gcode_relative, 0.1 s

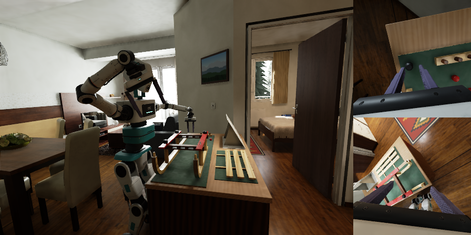R 408 -435 445, 26 32 -91, -60 -69 -42, 128. L 310 677 68, 0 0 -100, 100 3 0, 49. Base. Camera 790 -1155 504, -33 93 -14, 94 33 -5

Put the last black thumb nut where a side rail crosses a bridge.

T2 G91 G1 X-2.6 Y-0.7 Z-9.3
